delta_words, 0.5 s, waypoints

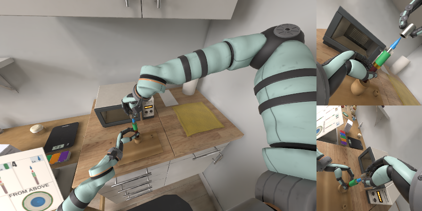R -102 316 306, -1 100 -1, -85 0 53, 11, tips 12 27 105, 19 53 104, 4 50 101. L -101 448 309, 84 7 54, 54 0 -84, 10, tips 13 -27 106, 19 -50 103, 3 -49 102. Base. Camera 674, 1 66 75, 100 -2 0

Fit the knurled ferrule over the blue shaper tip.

R down 19 away 6 tipnear 3 tipright 1 close 11t501510498i499496498m500496498 L right 0 close 10t501480493i499508497m500508496
